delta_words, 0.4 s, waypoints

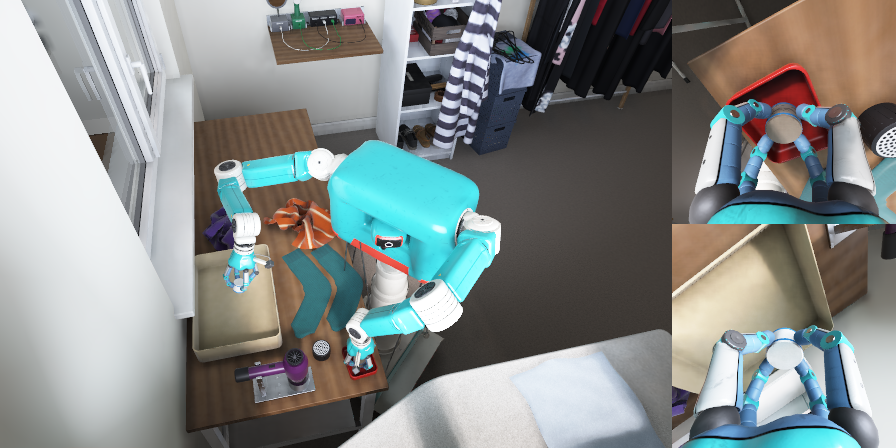R -303 1173 817, -19 94 -30, -87 -30 -40, 33, tips 0 -23 123, 23 0 122, 0 24 122, -23 0 122. L 70 1351 653, 1 100 1, -83 1 -56, 40, tips 0 27 123, 27 0 123, 0 -26 123, -26 0 122. Base. Camera 1382, 0 74 67, 100 0 0

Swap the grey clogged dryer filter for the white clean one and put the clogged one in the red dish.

R right 48 up 11 near 98 tipaway 5 ccw 38 tipleft 6 close 15t500512495i483494492m500483492r517494492 L right 4 up 37 near 5 tipnear 2 tipleft 3 open 12t500506500i506500500m500493500r493500500 B500500500
